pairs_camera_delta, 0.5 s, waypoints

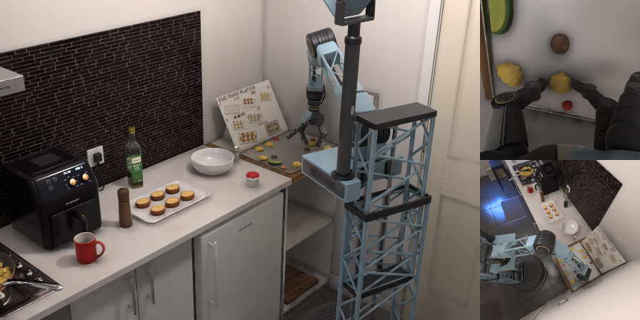R 379 -98 3377, 0 90 43, -88 -21 44, 46, tips 0 -36 176, 30 124 158, 0 33 178, -30 125 157. Camera 1354, 0 -91 -42

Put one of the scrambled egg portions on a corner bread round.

position x=+0 y=+1 z=+0 rotation rx=-0.5 ry=-0.1 rz=+0.3 grip=-24 thumb thumb_x=+0 thumb_y=+7 thumb_z=-1 index index_x=+0 index_y=-1 index_z=+0 middle middle_x=+0 middle_y=-9 middle_z=-1 ring ring_x=+0 ring_y=-2 ring_z=+2
